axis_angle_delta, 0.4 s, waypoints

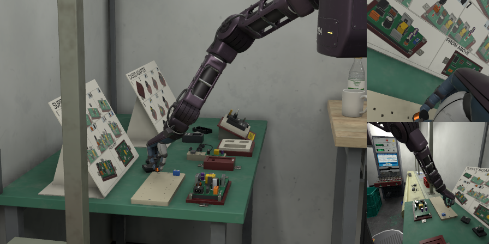R 447 -444 49, 0 0 -100, 71 -70 0, 3, tips 13 27 104, 13 48 106, 5 37 58, -8 33 52, -17 33 46. Base. Camera 642 1290 579, -15 -96 -22, -99 15 1

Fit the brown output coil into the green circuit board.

position: -9.3 4.1 3.2; rotation: -0.32 0.95 0.00 0.5; gripper: 0.0; thumb: 0.1 1.1 -0.3; index: 0.2 -1.1 -0.4; middle: 0.0 0.0 -0.3; ring: 0.0 0.0 -0.3; little: 0.0 0.0 -0.3
base: 0.0 0.0 0.0
